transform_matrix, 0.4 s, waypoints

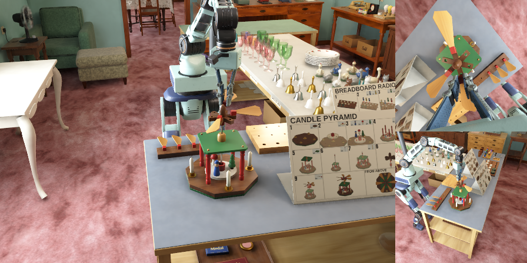R 646 19 307, 0 0 -100, -48 -88 0, 13. Base. Camera 1824 -276 794, -88 14 -45, 17 99 -2
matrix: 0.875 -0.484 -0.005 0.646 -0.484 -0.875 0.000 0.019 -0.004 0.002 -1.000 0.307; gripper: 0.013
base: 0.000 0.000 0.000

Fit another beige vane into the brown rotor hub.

matrix: 0.876 -0.483 -0.004 0.647 -0.483 -0.876 0.001 0.019 -0.003 0.001 -1.000 0.304; gripper: 0.006
